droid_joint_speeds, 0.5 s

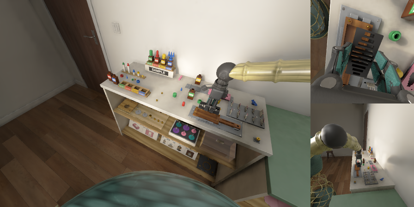R joints 125 47 47 115 -75 -67 -14, 673 -233 74, 1 0 -100, 94 -34 1, 58. Torso joints 592. Base. Head 10 45. Camera 130 13 592, 69 12 -71, 17 -99 0

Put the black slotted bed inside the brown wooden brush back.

[-0.02, 0.01, -0.04, 0.11, -0.08, 0.07, 0.11, 0.57, 0.001, 0.000, 0.000, 0.000, 0.00, 0.00]
